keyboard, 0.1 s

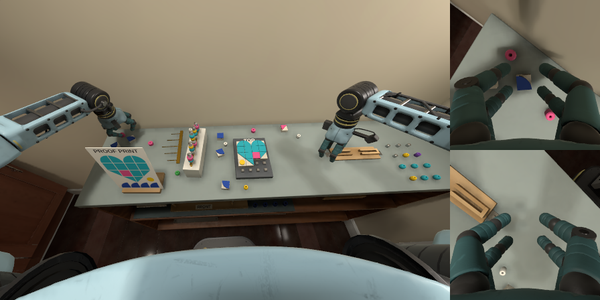R 392 483 311, 17 97 -18, -73 0 -69, 36, tips 19 -26 131, 19 26 131, -19 26 131, -19 -26 131. L -435 502 446, -18 94 28, 79 -3 62, 36, tips 19 26 131, 19 -26 131, -19 -26 131, -19 26 131. Base. Head -3 56. Camera 572, 0 83 55, 100 0 0

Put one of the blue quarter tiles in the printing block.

L> f1 x1
